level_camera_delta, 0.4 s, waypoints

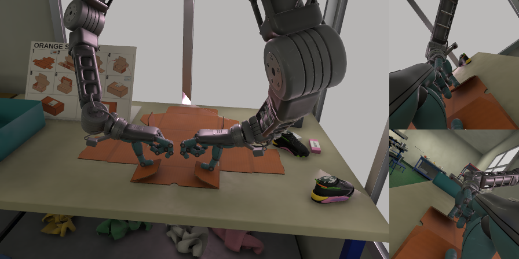R 11 461 737, -49 87 4, -87 -49 8, 24, tips 17 20 106, 16 74 108, 6 44 74, -10 40 66. L -79 464 746, 50 87 -4, -86 50 8, 24, tips 17 -20 106, 16 -74 107, 6 -44 74, -10 -40 66. Base. Camera 495, 2 43 90, 100 -4 0

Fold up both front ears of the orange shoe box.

R496478502500500502499t500500499i500500501m500500500r500500500 L503477501500500499501t500500500i500500500m500500500r500500500 B500500500
